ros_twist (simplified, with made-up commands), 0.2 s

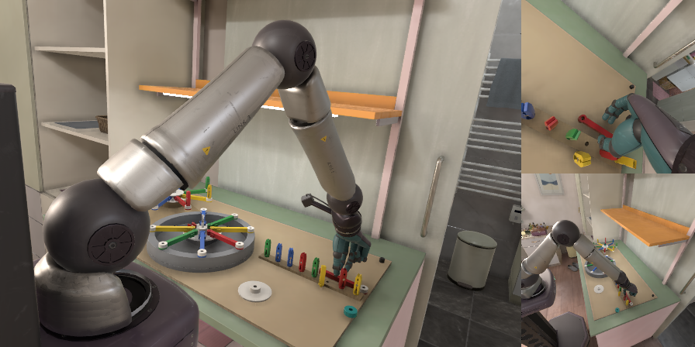R 610 -181 42, -12 2 -99, 98 -16 -12, 28, tips 15 25 124, 24 68 125, 7 68 126, -10 41 66, -21 39 59. Base. Camera -179 -339 483, 86 45 -26, 48 -87 8

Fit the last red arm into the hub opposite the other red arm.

twist: {linear: {x: 0.000, y: 0.004, z: -0.011}, angular: {x: 0.00, y: 0.00, z: 0.00}}
gripper: {position: 0.027}
thumb: {thumb_x: 0.000, thumb_y: 0.011, thumb_z: -0.001}
index: {index_x: 0.000, index_y: -0.014, index_z: 0.000}
middle: {middle_x: 0.000, middle_y: -0.019, middle_z: 0.000}
ring: {ring_x: 0.000, ring_y: 0.000, ring_z: 0.000}
little: {little_x: 0.000, little_y: 0.000, little_z: 0.000}
cmd_vel: {linear: {x: 0.000, y: 0.000}, angular: {z: 0.00}}
